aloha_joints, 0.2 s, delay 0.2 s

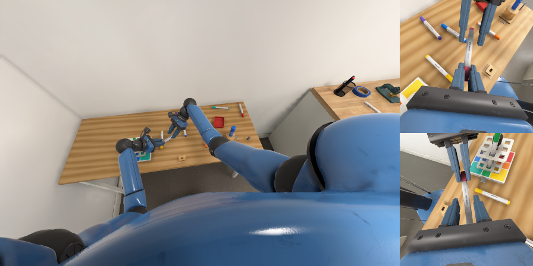R joints -11 34 56 44 -100 80, 552 37 150, -30 64 -71, 90 43 0, 34. L joints 5 3 100 42 -86 113, 519 109 141, 30 -64 -71, -90 -43 0, 15. Torso joints 782. Base. Camera 96 -18 872, 50 -14 -86, -27 -96 0
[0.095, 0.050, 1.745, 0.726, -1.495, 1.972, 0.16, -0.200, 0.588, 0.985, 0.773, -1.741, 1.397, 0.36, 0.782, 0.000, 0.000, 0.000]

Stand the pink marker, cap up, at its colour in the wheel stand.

[0.096, 0.049, 1.745, 0.727, -1.495, 1.971, 0.00, -0.195, 0.556, 1.174, 0.677, -1.802, 1.120, 0.36, 0.782, 0.000, 0.000, 0.000]
